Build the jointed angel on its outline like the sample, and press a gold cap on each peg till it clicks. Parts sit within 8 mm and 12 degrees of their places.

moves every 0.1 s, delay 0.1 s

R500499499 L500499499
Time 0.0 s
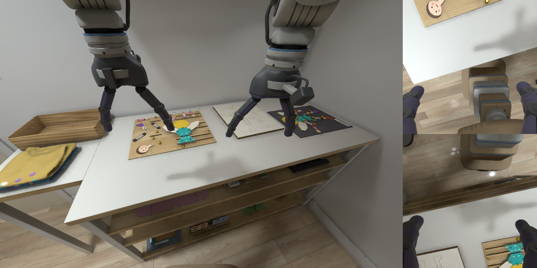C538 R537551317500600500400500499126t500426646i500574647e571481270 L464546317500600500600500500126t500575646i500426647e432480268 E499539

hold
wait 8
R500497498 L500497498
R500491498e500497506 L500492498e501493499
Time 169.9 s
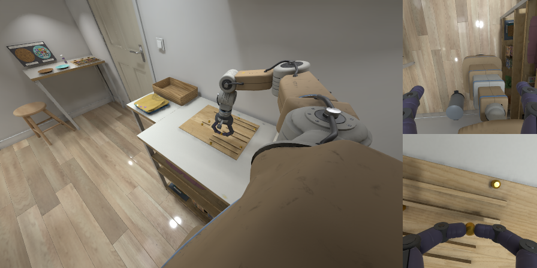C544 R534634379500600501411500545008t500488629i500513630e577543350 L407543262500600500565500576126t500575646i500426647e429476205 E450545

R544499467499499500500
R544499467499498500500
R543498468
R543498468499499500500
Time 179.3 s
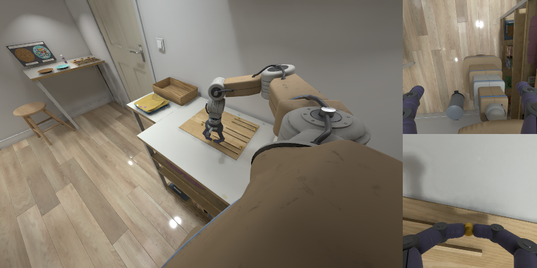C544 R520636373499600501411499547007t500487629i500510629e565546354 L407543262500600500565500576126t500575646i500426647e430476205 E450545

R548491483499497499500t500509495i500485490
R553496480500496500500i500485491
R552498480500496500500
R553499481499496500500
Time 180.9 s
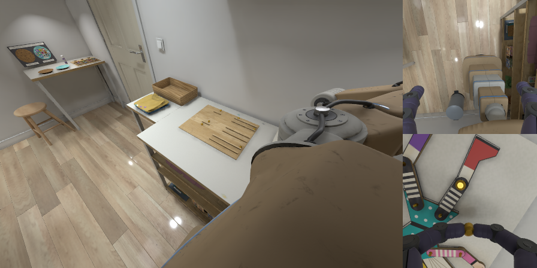C544 R608634343500600499403500524007t500487629i500510630e614529302 L407543263500600500565500576126t500575646i500426647e429476206 E450545

R524507491500498500500
R510504495
R503500498
hold
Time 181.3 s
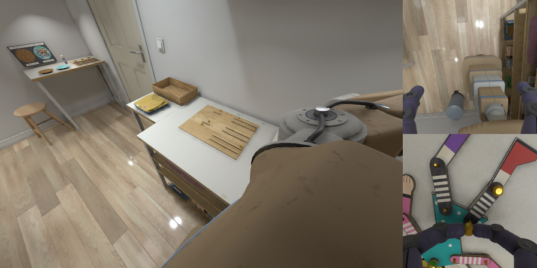C544 R614637341500600499403500522007t500487629i500510630e614529300 L407543263500600500565500576126t500575646i500426647e429476206 E450545

hold
R499499498
R498501499501500500500
R497502499
R498503499
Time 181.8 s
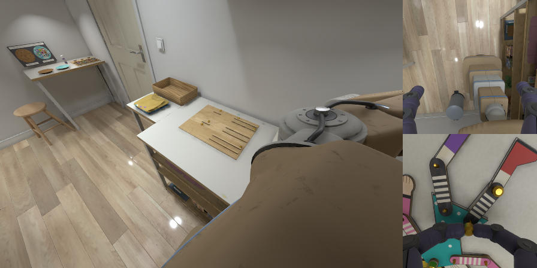C544 R614637341500600500403500522007t500487629i500510630e615530300 L407543263500600500565500576126t500575646i500426647e429476206 E450545

R499504499
R500505499
R500504499
R500503499e501507500
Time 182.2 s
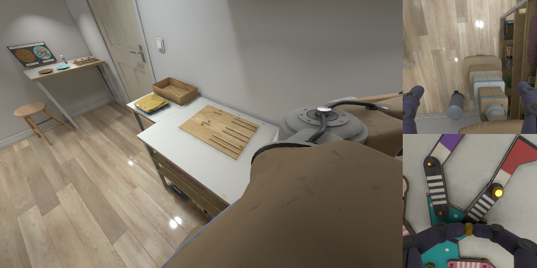C544 R614640341500600500403500522007t500487629i500510630e615531301 L407543263500600500565500576126t500575646i500426647e429476206 E450545

R500502499
hold
hold
hold
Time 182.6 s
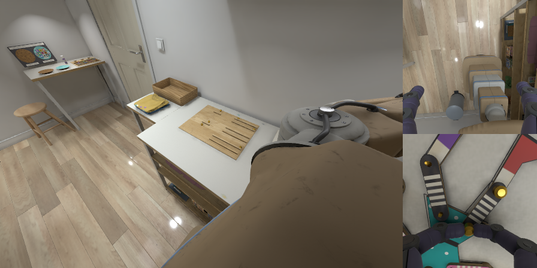C544 R614641341500600500403500522007t500487628i500510630e615533301 L407544263500600500565500576126t500575646i500426647e429476206 E450545

Rt500504498i500492496
Rt500501500i500499500
Rt500498500i500502500
Rt500496500i500504500
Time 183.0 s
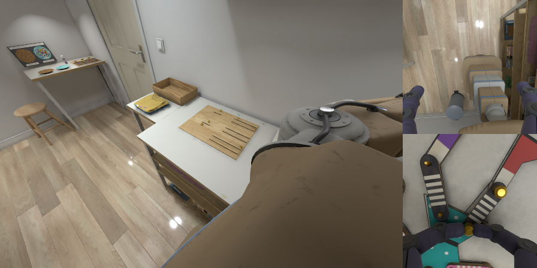C544 R614641341500600500403500522009t500485629i500511630e615533301 L407544263500600500565500576126t500575646i500426647e429476206 E450545

Rt500493500i500508500
Rt500492500i500509500
Rt500497501i500506501
Rt500500501i500504501
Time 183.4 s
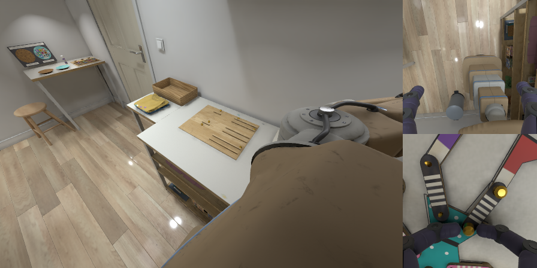C544 R614641341500600500403500522024t500478629i500518630e615533301 L407544263500600500565500576126t500575646i500426647e429476206 E450545

Rt500502501
Ri500501500
hold
Ri500499500
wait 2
R500492499
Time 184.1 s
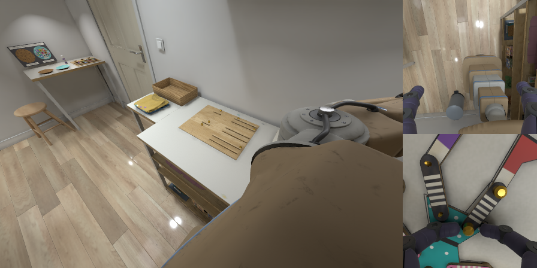C544 R614641341500600500403500522024t500479630i500520631e615533301 L407544263500600500565500576126t500575646i500426647e429476206 E450545

R498486500
R489483505
R478484513500501500500
R467489521500502500500
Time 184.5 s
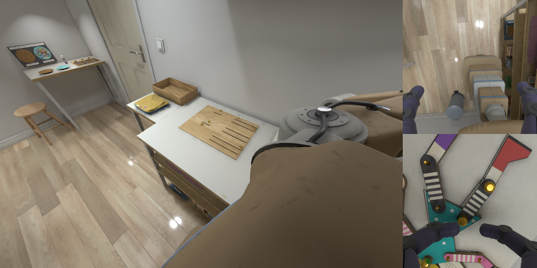C544 R609635344500600500403500523024t500479630i500520631e614530302 L407544263500600500565500576126t500575646i500426647e429476206 E450545

R459495526500503500500
R455498529500503500500
R456498528500503500500e487512534
R455498527500504500500
